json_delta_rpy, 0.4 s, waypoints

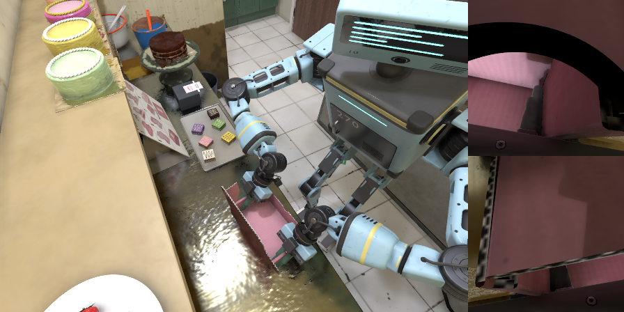R 551 -89 843, 63 -2 -78, 4 100 0, 9. L 576 136 845, 65 -3 -76, 5 100 0, 10. Base. Camera 773 258 1682, -31 -52 -79, -82 57 -6

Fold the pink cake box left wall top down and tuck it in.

{"right": {"position": {"x": 1.4, "y": -1.0, "z": -1.1}, "rotation": {"roll": 0.2, "pitch": -0.7, "yaw": 0.1}, "grip": 0.00}, "left": {"position": {"x": 0.4, "y": 1.4, "z": -13.9}, "rotation": {"roll": 0.2, "pitch": -0.5, "yaw": -0.5}, "grip": 0.08}, "base": {"forward": -0.1, "left": 0.0, "turn_left": 0.0}}
